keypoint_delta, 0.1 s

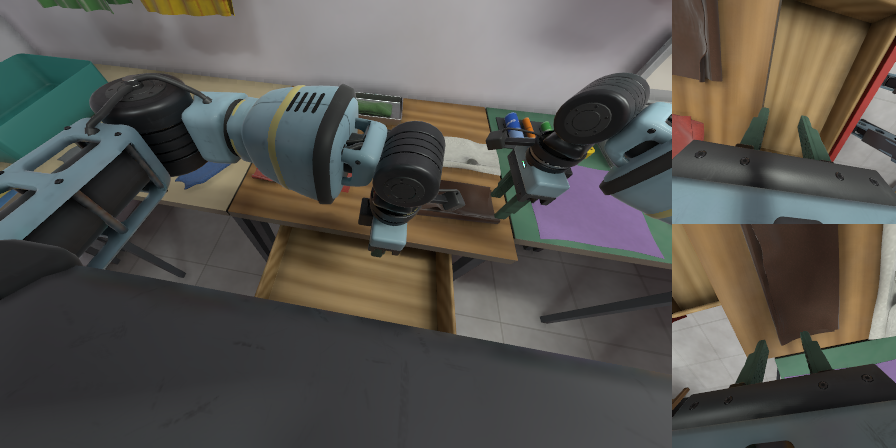R 346 392 277, 1 100 -1, 20 1 98, 46. L 82 395 193, 0 100 5, -19 5 -98, 42. Base. Head 10 60. Camera 1239, 0 87 50, 100 0 0

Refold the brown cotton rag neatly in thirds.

R500503503 L516499532497500494499500503 B500500500
